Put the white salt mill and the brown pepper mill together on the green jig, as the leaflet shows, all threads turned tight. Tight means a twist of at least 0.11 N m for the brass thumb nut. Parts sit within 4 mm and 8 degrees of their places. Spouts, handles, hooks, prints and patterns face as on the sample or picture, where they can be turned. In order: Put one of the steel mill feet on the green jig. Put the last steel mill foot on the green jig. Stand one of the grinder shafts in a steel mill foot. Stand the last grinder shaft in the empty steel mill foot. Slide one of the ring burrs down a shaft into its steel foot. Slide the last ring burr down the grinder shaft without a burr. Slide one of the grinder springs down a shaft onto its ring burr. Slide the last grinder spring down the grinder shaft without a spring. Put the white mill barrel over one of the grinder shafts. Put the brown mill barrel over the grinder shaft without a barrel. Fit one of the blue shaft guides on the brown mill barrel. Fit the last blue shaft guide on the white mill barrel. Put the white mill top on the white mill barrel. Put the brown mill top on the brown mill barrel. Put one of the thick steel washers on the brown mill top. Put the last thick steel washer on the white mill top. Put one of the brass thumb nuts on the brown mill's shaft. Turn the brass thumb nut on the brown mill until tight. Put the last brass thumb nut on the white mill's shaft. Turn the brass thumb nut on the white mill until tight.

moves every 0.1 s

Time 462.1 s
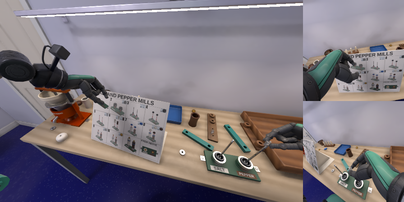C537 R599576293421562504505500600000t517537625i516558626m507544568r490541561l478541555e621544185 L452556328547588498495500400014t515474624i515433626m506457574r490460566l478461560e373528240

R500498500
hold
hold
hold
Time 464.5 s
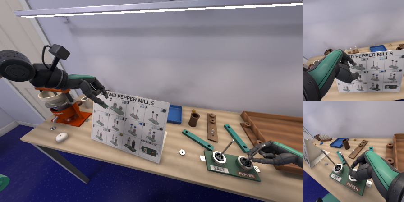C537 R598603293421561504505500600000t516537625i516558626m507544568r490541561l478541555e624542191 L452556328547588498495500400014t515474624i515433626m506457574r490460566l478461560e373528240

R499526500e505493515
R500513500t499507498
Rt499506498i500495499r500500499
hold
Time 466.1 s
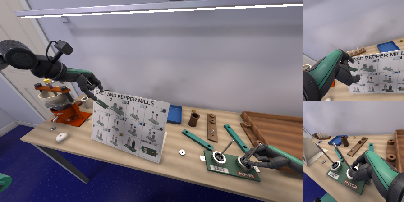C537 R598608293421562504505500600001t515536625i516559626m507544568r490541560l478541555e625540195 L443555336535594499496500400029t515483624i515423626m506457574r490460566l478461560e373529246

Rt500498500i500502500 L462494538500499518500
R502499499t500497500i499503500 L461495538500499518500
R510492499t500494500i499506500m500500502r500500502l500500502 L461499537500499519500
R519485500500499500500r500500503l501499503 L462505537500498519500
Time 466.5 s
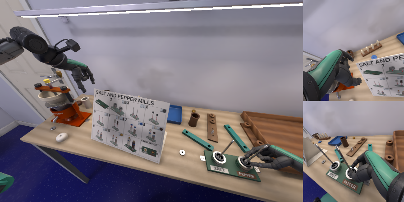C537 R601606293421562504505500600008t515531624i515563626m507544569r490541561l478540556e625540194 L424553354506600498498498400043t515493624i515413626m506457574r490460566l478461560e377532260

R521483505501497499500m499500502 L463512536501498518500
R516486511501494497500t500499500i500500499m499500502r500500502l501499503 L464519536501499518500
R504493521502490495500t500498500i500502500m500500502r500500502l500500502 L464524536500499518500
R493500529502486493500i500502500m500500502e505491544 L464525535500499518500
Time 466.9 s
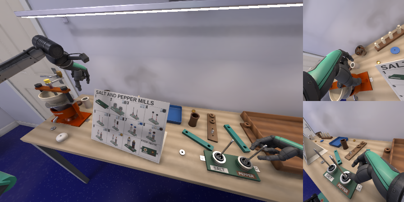C537 R606602298424565499496498600011t515528624i515565625m506544571r490541564l479539559e626538201 L409560368484599498500498400044t515493624i515413626m506457574r490460566l478461560e381536271

R487504532502484492500m500500502r500500502l500500501e503497547 L464526535501499517500e511506517
R485504533503484492500r500499501e499504543 L465526535501499517500
R485504532503484492500m500500502r500499501e496506542 L465524534501499517500
R486504531503485492500e494508543 L465527533501499517500
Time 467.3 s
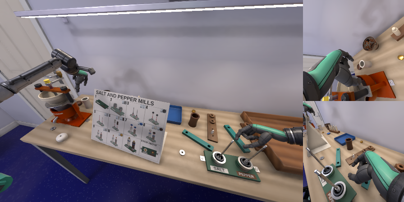C537 R600604313436575482469496595014t515527624i515567626m506544574r490540566l479539560e626539221 L392572384459591497502498400044t515493624i515413626m506457574r490460566l478461560e387539279

R486504532503485492500e491510542 L467531532501500517500
R486504532503485492500e488512541 L470536530501500515500
R485504532503484492500e484513542 L474543526501500513500
R485504531503484492500e480511543 L479546520501500511500
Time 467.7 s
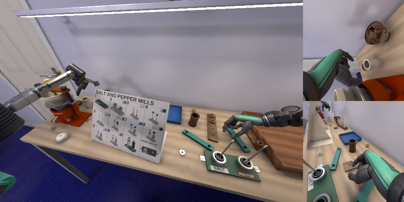C537 R594606326450582473448497585014t515527624i515567626m506544574r490540566l479539560e621543239 L379588396441581497504498400044t515493624i515413626m506457574r490460566l478461560e396544288

R486504531503485492500 L484540515502500508500
R487503530503486492500 L489529511502500506500
R489502524503488494500 L494516506
R491501517502491496500
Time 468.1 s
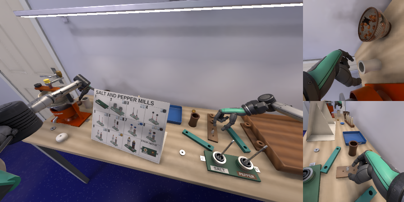C537 R589608337464587468432499573014t515527624i515567626m506544574r490540566l479539560e610546256 L375598400436577497504500400044t515493624i515413626m506457574r490460566l478461560e403549293

R496501508
R499500502501499499500
L500499499
hold
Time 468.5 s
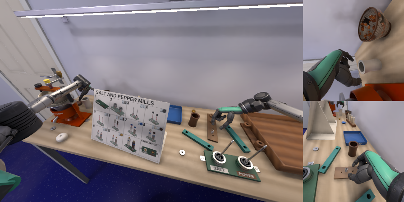C537 R589608338466588468430499572014t515527624i515567626m506544574r490540566l479539560e607547260 L375598400436577498504500400044t515493624i515413626m506457574r490460566l478461560e402549293

R500499500
hold
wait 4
R501500499
hold
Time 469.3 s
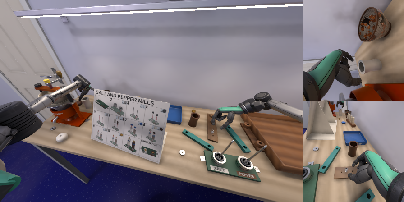C537 R589608338466588468431499572014t515527624i515567626m506544574r490540566l479539560e608547260 L375598400436577498504500400044t515493624i515413626m506457574r490460566l478461560e402549293

hold
R500500500
hold
R499501499 L500501500
R495504497 L503509500
R490508494 L505517500499500500500
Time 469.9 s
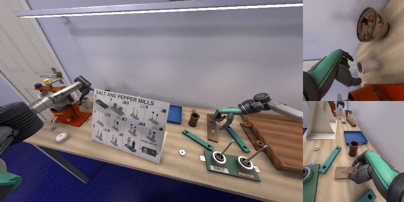C537 R587610337466588468430499572014t515527624i515567626m506544574r490540566l479539560e608547259 L376601400436577498504500400044t515493624i515413626m506457574r490460566l478461560e403550293

R488511494499500499500 L504519500
R489513494 L501516500t500496500i500502500
R493512496 L500510500t500494500i500504500
R497510498
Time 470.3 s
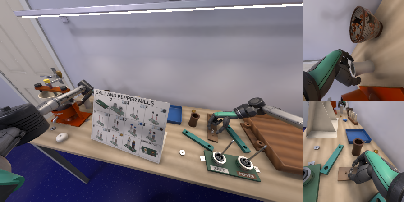C537 R584615335467588467430501572014t515527624i515567626m506544574r490540566l479539560e609548257 L376607400436577497504499400038t515489624i515416626m506457574r490460566l478461560e405552294

R499506499 Lt500496500i500504500
Lt500497500i500504500
Lt500497500i500504500
Rt500503500i500496500 Lt500497500i499505500
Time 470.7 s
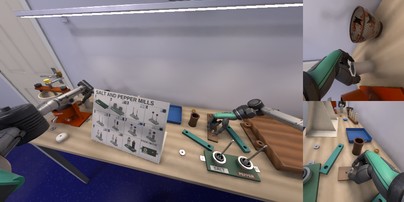C537 R583616335467588467430501572014t515527624i515567626m506544574r490540566l479539560e609549257 L376607400436577497504499400032t515486624i515421626m506457574r490460566l478461560e405552294

Rt500505500i500494500 Lt500496500i499505500
Rt500505500i500494500 Lt500496500i500506500
Rt501505500i501493500 Lt500501500i500502500
Rt500505500i501494500 Lt501495499i501507499m500500499r500499499l500500499
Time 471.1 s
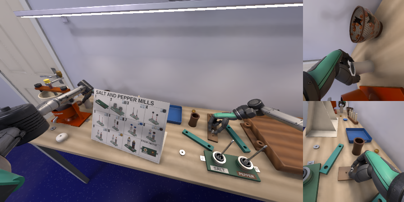C537 R583616335467588467430501572004t515533624i516559626m506544574r490540566l479539560e609549257 L376607400436577497504499400030t515485624i515424626m506457574r490460566l478461560e405552294

Rt500504500i501493500 Lt501488498i501513497m500500497r500500497l501500497
Rt500501499i500497499 Lt501483497i502516496
Rt501506498i501492497m500499499l500500499 Li502515497m500500497r500500497l501499497
R500500500t501513496i502487495m500500497r500500497l500500497 Lt501483497i502515497m500500497r500500497l501499497
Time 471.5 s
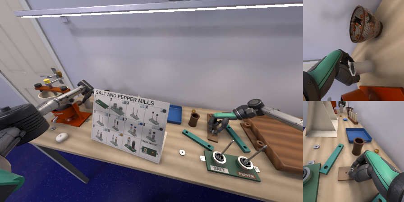C537 R584616335467588467430501572002t515533624i516556626m506544574r490540566l479539560e609549257 L376607400436577497504499400027t515483624i515426625m506457571r490460563l479461557e405552294

Rt502517495i503485494l501500497 Lm500500497r500500497
Rt502516494m500500497r500500497 Lm500500497r500500497l500500498
Rt503516495i503484494m500500497r500500497l501501498
Rt502516495m500500497l501500498 Lm500500497r500499497l500500498
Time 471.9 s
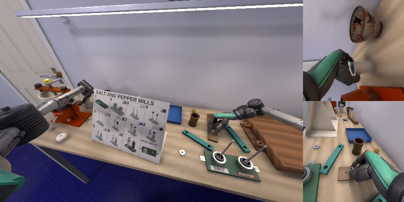C537 R583616335467588467430501572000t515535624i517556626m506544570r490540561l479540556e609549257 L376607400436577497504499400027t515483624i515426625m506456567r490460560l479460554e405552294

Rm500500497r500500497l500500498
Rm500500497r500500497l500500498 Lm500500497r500499498l500499498
R500498500 L501497500
R500488499t504515495m500500497r500501498l500501498e505491497 L505486498
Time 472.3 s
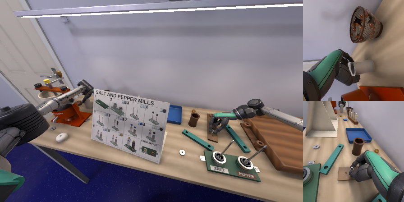C537 R583615335467588467430501572000t514536624i518556626m506544566r491540559l479540553e609549257 L377606400436577497504499400027t515483624i515426625m506456564r490459557l478459552e405552294

R499476496500499500500e509485492 L510473497m500499499r499499499l500499499
R496468485500497500500m500500497r499501498l500501498e516482483 L519462494500501500500
R493463475501495500500e520480476 L528457492500502500500
R491462468500494501500 L537462489500502500500m500499499r500498499
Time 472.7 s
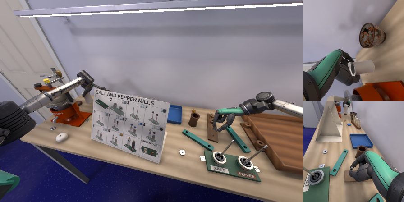C537 R581601328469589466427500568000t515535624i518556626m507544563r490541557l478541551e615542251 L386590398436577499502500400027t515483624i515426625m506455563r490458556l478458551e400548291

R490461467500493501500m500501499r500502499l500501499 L543470487500502500500
R489462467499493501500 L549482486500503500500
R489461468499493501500 L552490486500503500500e500497501
R489461467500493501500 L553494485499503500500
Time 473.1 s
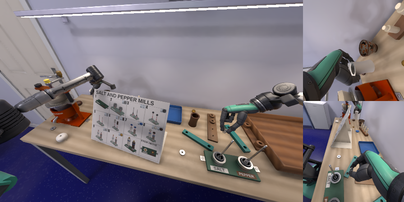C537 R577585314472589463420500560000t515535624i518556626m506545562r490543556l478542551e622536238 L406583392435576502497501400028t515483624i515426625m506455562r490457556l478458551e398546290

R490462468500493500500 L554494485499503500500
R492469474499494500500t504515494e505489484 L554493485499503500500
R494478481499496501500 L554494485500503500500
R497488490 L553494485500503500500
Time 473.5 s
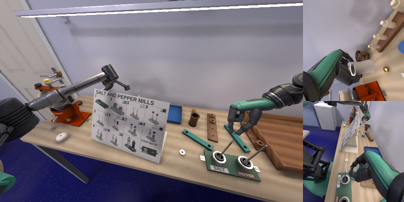C537 R574574304474589461416500555000t516535624i518556626m506545562r490543556l478542551e625532230 L426580386435576505493500400028t515483624i515426625m506455562r490457556l478458551e402546293

L553494486499503500500e518500513
L554494486499502499500e521499514
L554494485500503499500
L553493485500503500500
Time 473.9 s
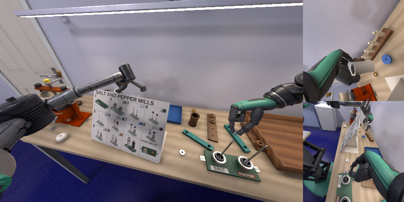C537 R574573303474588461416499554000t516536624i518556626m506545562r490543556l478542551e625531229 L452578378436577508488501401028t515483624i515426625m506455562r490457556l478458551e410547298

L552493484500503500500
L553494485499503500500
L553494485499503500500e533498513
L553494485500503500500e535497512
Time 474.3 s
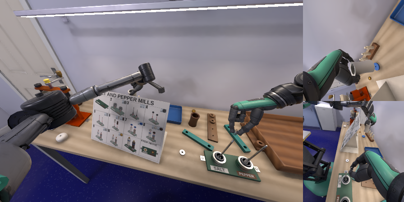C537 R574573303474588461416499554000t516536624i518556626m506545562r490543556l478542551e625531230 L475575372436576510484500401028t515483624i515426625m506455562r490457556l478458551e423548304

Rt504515495 L553493485500503500500e537498510
L552494485500503500500e539498508
L550494485500503500500e539497506
L542495488e532497503
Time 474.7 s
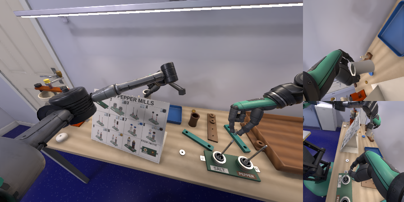C537 R574573303474588461416499554000t518535624i518556626m506545562r490543556l478542551e625531230 L494573366437576513480500402028t515483624i515426625m506455562r490457556l478458551e439546308

L531496491500502500500
R499499500 L516498495
R499499500 L504499498
L499499500500500499500
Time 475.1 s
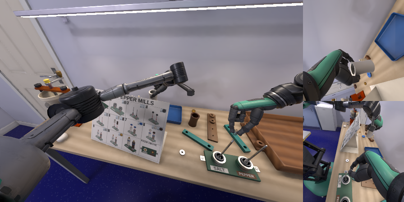C537 R574573303474588461416499554000t518535624i518556626m506545562r490543556l478542551e625531230 L502572364437576514478500402028t515483624i515426625m506455562r490457556l478458551e446546308

hold
R499500499
R497500494
R494501490
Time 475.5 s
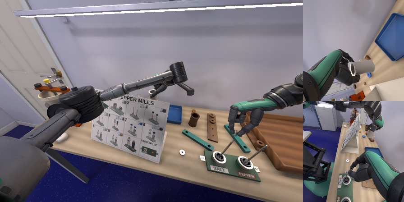C537 R573573302474588461416499554000t518535624i518556626m506545562r490543556l478542551e625532229 L502572364437577514478500402028t515483624i515426625m506455562r490457556l478458551e446546308

R493502489 L500500499
R494503492
R496503496
Rt501515495i501483493
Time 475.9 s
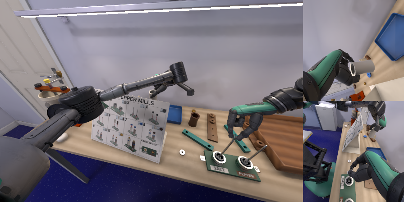C537 R571575299474588461416500554000t518535624i517556626m506545562r490543556l478542551e626532226 L502572364437577514479500402028t515483624i515426625m506455562r490457556l478458551e446546308

hold
hold
hold
R500501499
R500503499
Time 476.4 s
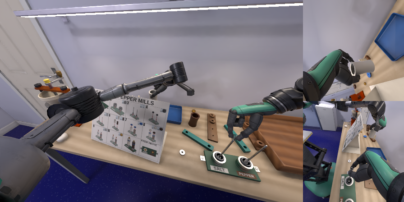C537 R571575299474588461416499554000t517535624i516556626m507545562r490543556l478542551e626532226 L502572364437577514478500402028t515483624i515426625m506455562r490457556l478458551e446546308

R500504500
R500504500
R500505500
R500505499
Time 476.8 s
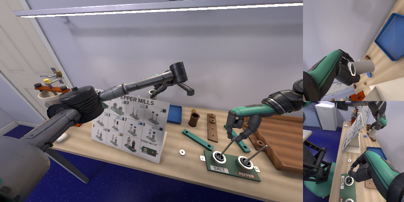C537 R571576299474588461416499554000t518535624i516556626m507545562r490543556l478542551e626533226 L502572364437577514478500402028t515483624i515426625m506455562r490457556l478458551e446546308

R500498500t499515495
hold
R500499500
hold
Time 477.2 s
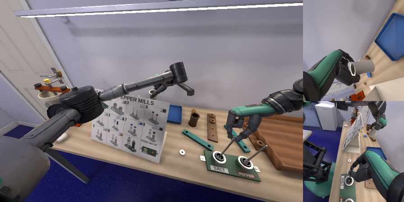C537 R571576299474588461416500554000t517535624i516556626m507545562r490543556l478542551e626533226 L502572364437577514478500402028t515483624i515426625m506455562r490457556l478458551e446546308

hold
hold
R502496502
R504492505
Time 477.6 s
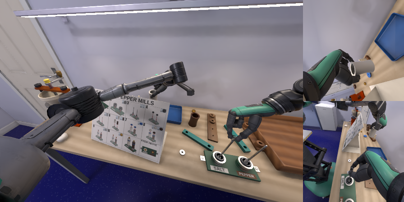C537 R571576299474588461416500554000t516535624i516556626m507545562r490543556l478542551e626533227 L502572364437577514478500402028t515483624i515426625m506455562r490457556l478458551e446546308

R506492509
R507496511
R505499508 Lt502483497
hold
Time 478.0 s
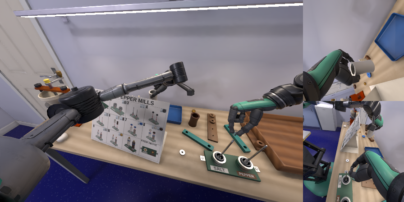C537 R574574303474588461416499554000t516535624i516556626m507545562r490543556l478542551e625532230 L502572364437577514478500402028t515483624i515426625m506455562r490457556l478458551e446546308

hold
hold
hold
hold
R497500494
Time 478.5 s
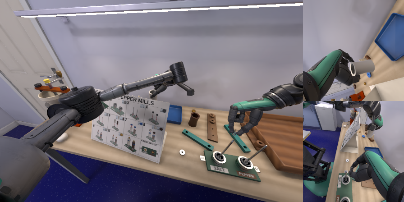C537 R574574303474588461416499554000t516535624i516556626m507545562r490543556l478542551e625532230 L502572364437577514478500402028t516483624i515426625m506455562r490457556l478458551e446546308

R494500489
R493502489
R495503492
R497502495
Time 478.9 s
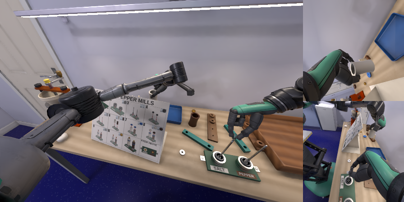C537 R572574300474588461416500554000t516535624i516556626m507545562r490543556l478542551e626533227 L502572364437577514479500402028t516483624i515426625m506455562r490457556l478458551e446546308

hold
R500500500
hold
R500500500
R500501500
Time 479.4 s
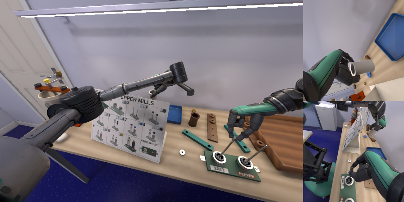C537 R571575299474588461416500554000t516535624i516556626m507545562r490543556l478542551e626533226 L502572364437577514478500402028t516483624i515426625m506455562r490457556l478458551e446546308

R500503500
R500505500
R500505500
R500504500
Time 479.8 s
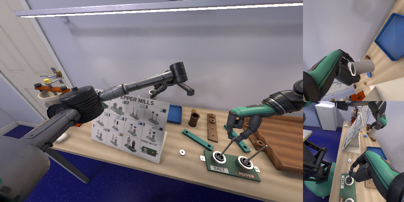C537 R571577299474588461416499554000t516535624i516556626m507545562r490543556l478542551e626533226 L502572364437577514478500402028t516483624i515426625m506455562r490457556l478458551e446546308

R500504499
hold
Rt500515495i503483493
hold
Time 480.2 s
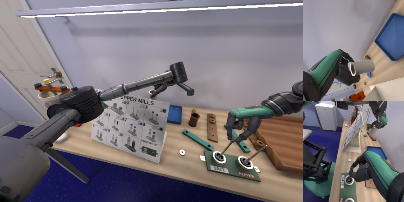C537 R571578299474588461416499554000t515535624i516556626m507545562r490543556l478542551e626534226 L502572364437577514478500402028t516483624i515426625m506455562r490457556l478458551e446546308

hold
R500512500
R500526500
R499536500500499500500
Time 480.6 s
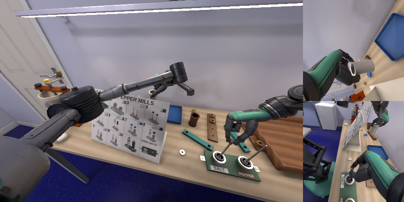C537 R571583299474588461416500555000t514535624i516556626m507545562r490543556l478542551e626535227 L502572364437577514478500402028t516483624i515426625m506455562r490457556l478458551e446546308

R500541500e499507504
R500544499e498508507
R499542499e498509506
R499535499t503515495e498509506
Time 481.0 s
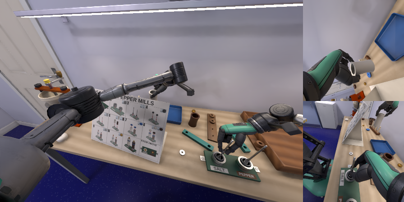C537 R571601299474588460416500554000t514535624i516556626m507545562r490543556l478542551e625539229 L502572364437577514478500402028t516483624i515426625m506455562r490457556l478458551e446546308

R500526500e498508506
R500514500e499504503
hold
hold
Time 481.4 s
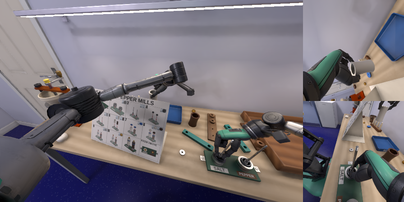C537 R571608299474588461416499554000t514535624i516555625m507545562r490543556l478542551e624541231 L502572364437577514478500402028t516483624i515426625m506455562r490457556l478458551e446546308

hold
hold
hold
Rt502511497i502488496
Rt501504499i501496499
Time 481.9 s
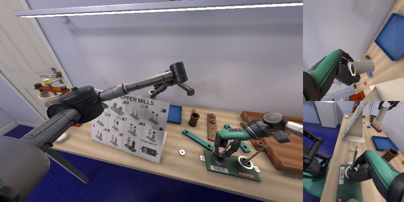C537 R571608299474588461416499554001t514535624i516555626m507545562r490543556l478542551e624540231 L502572364437577514478500402028t516483624i515426625m506455562r490457556l478458551e446546308

Rt500499500i500501500
Rt500499500i500501500
Rt500498500i499502500
Rt500498500i499502500 Lt500483497
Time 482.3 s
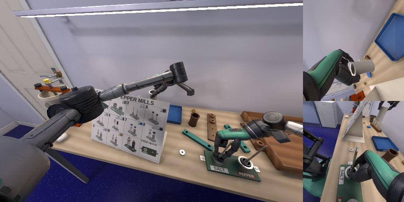C537 R571608299474588461416499554004t514533624i516557626m507545562r490543556l478542551e624540231 L502572364437577514478500402028t516483624i515426625m506455562r490457556l478458551e446546308

Rt500494500i499508500m500500502r500499501l500499501
Rt501493500i499509499r500499502
Rt501492500i499509499m500499507r500498506l501498505
Ri500503500m500497506r500499504l501499504
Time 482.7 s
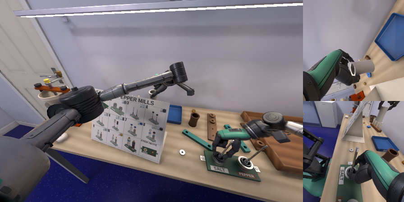C537 R571608299474588461416500554013t515528624i515565625m507545565r490541558l478541552e624540231 L502572364437577514478500402028t515483624i515426625m506455562r490457556l478458551e446546308

Ri500500501m500499507r500498504l501499506 L502500498
Rt500502500m500500505r500498503 L511505491
Rt500504501i500498500r500499503l500499504 L523510483
Rt500504500r500500502l500500502 L533516476
